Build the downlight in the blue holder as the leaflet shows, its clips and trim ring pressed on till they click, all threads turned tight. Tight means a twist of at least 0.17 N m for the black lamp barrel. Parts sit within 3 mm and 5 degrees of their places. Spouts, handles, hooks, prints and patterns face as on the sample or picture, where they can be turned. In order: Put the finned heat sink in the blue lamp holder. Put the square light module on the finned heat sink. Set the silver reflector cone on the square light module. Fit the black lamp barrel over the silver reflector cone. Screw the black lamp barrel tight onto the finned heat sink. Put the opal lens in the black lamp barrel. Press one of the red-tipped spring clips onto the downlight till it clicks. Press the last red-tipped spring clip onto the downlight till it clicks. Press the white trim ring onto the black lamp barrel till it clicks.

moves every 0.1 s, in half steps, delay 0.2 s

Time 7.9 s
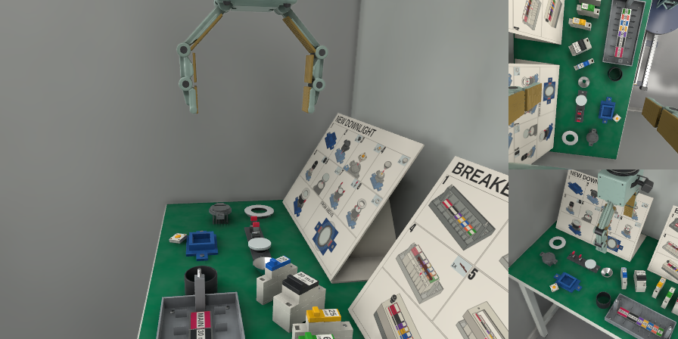C516 R500520406500600500401500485176e448367325

hold
B504500500
B516500500
B531500500
B544500500
B551500500
B552500500
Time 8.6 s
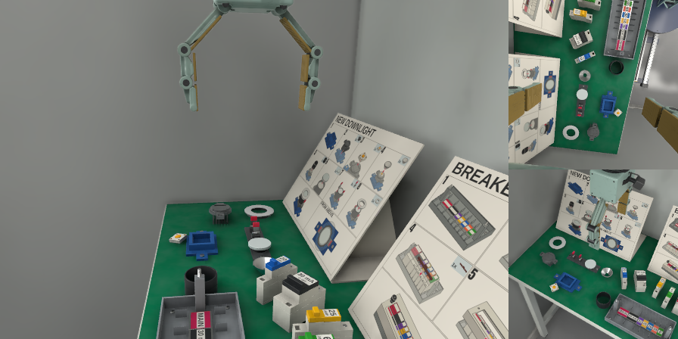C516 R499520415500600501401500485176e447367331

B548500500
B539499500
B526499499
B511501499
hold
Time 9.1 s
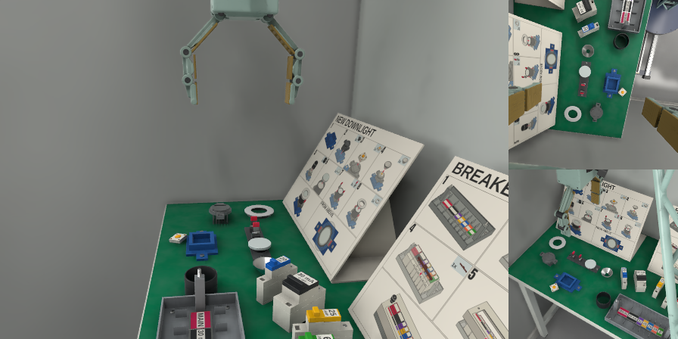C516 R495520439500600500401500485176e443367358

hold
hold
hold
hold
hold
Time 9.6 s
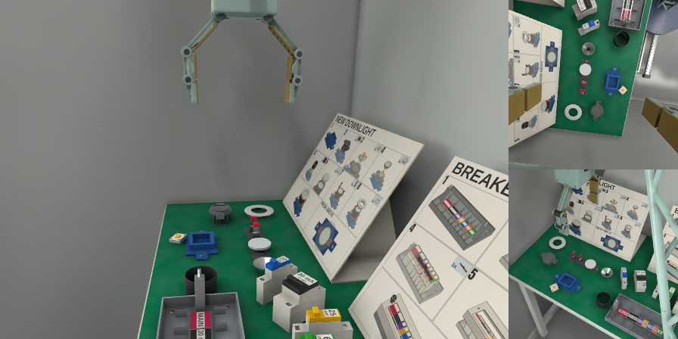C516 R495520441500600500401500485176e443367360

R494502514500500500494
R486504534500500500481
R478512554500502500500
R473520566500502500470
R469536575
R467550576500502500482
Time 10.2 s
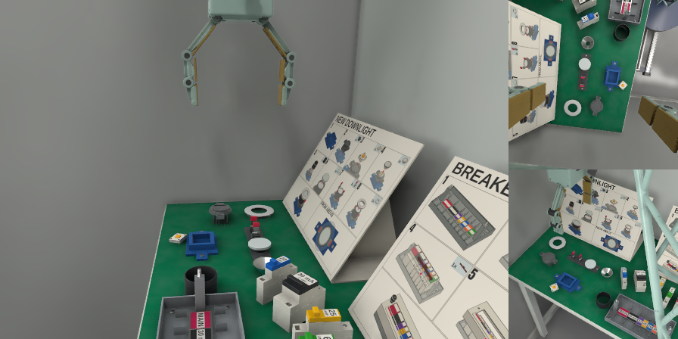C516 R492521448500600500401500486159e442370365

R470564569
R476574562504502500478
R480580553504502500500
R482584543504502500478
R485592537
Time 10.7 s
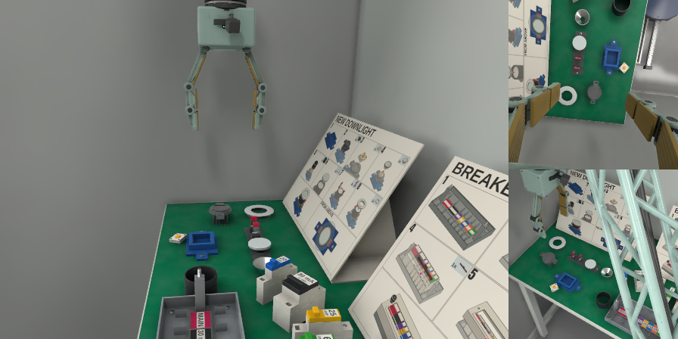C516 R484535467500600498401500488118e442382383

R490594528504502500478
R493596522
R494596514504502498483
R496588509
R498578505
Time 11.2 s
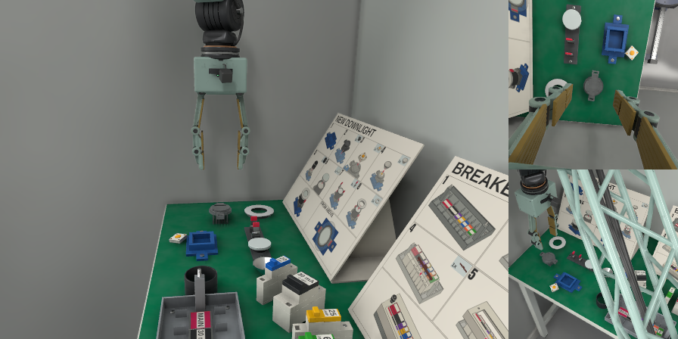C516 R480560477500600498401499489080e445397397

R501560502503502501500
R500542500
R500518500
R499504498
R499500498
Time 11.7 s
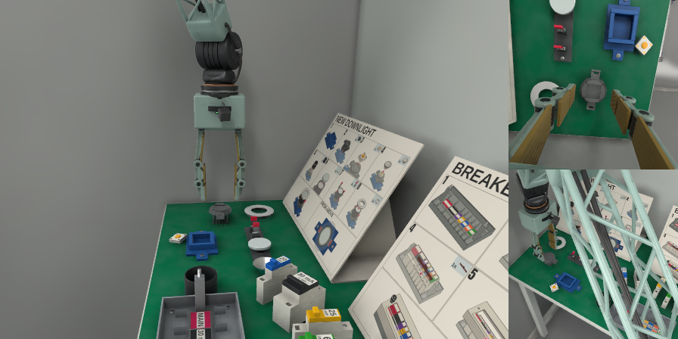C516 R480579478500600499400499491070e447409405

hold
R500502500
R500510500
R500520500
R500526500
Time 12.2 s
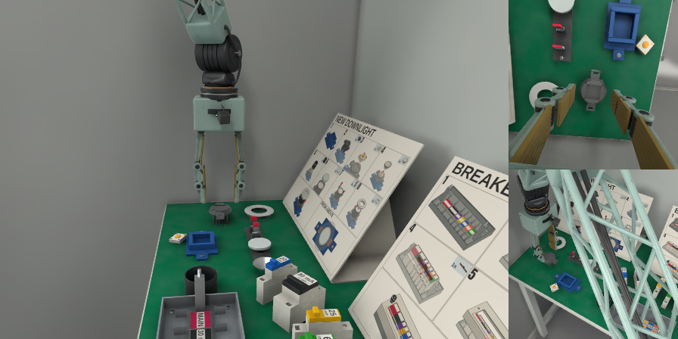C516 R480580478500600500400500491070e448409405

R500524500
R501522502
R500518500
R500510500
hold
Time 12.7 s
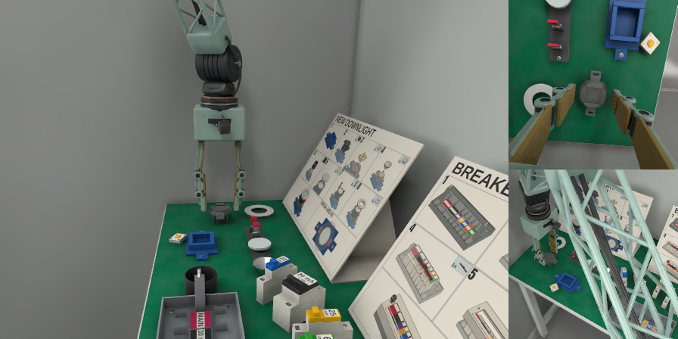C516 R480585478500600500400500491070e449413408

R500500500
R500502500502500499484
hold
hold
hold
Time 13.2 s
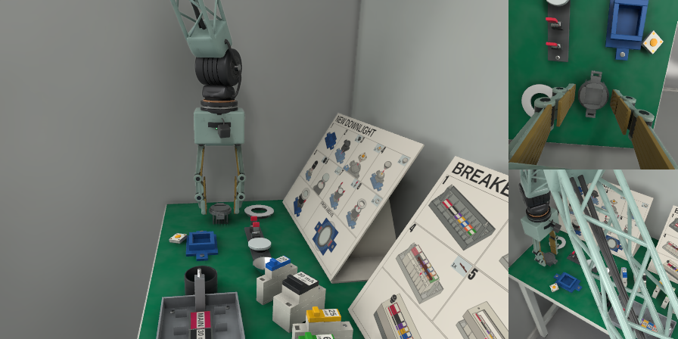C516 R480588478500600500400500491069e449413408

hold
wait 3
R499486498
R500472496498500501500
R497466481496498502500
R493470465493498504500
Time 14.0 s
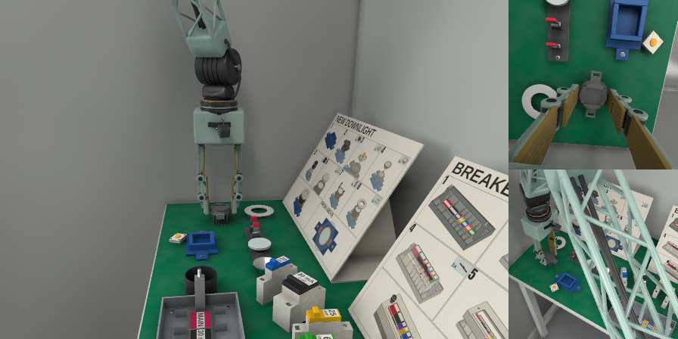C516 R480587478500600500400500491057e449412408

R488472441492498506500
R486476424488496508500
R485482413487496509500
R484490412487496509500
R484496416487496509500
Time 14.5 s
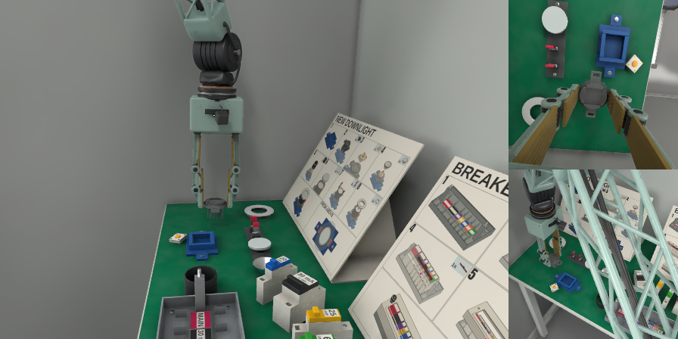C516 R478579468497600497401497489057e448404401

R486502429488498508500
R490510451490498507500
R495514469
R499512485
hold
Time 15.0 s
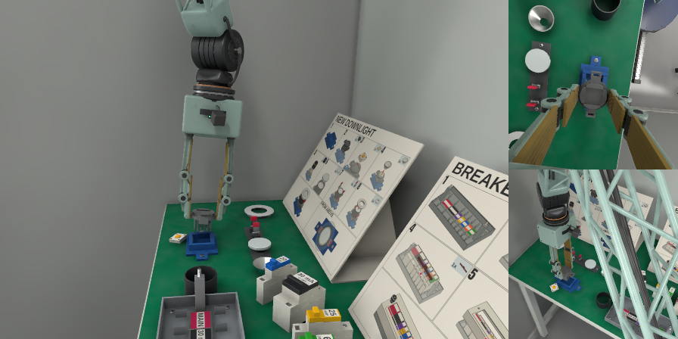C516 R473578446490599488402489487056e451398395

hold
hold
hold
R500504500
R500508500
